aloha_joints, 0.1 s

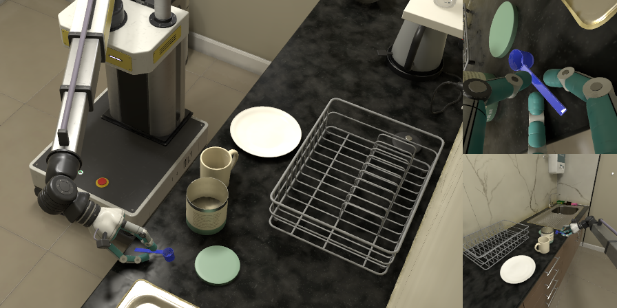R joints -29 190 193 57 -78 98, 721 597 15, -20 82 -54, 13 -52 -84, 18, tips 0 -19 146, 16 4 146, -16 4 145. Torso joints 516. Camera 1470 1120 1344, -62 -27 -73, -46 88 6
[-0.501, 0.190, 0.193, 0.990, -1.355, 1.706, 0.13, 0.000, -0.019, 0.146, 0.016, 0.004, 0.146, -0.016, 0.004, 0.145, 0.516]

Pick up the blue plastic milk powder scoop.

[-0.503, 0.191, 0.193, 0.989, -1.355, 1.707, 0.11, 0.000, -0.015, 0.146, 0.012, 0.008, 0.147, -0.013, 0.007, 0.146, 0.515]
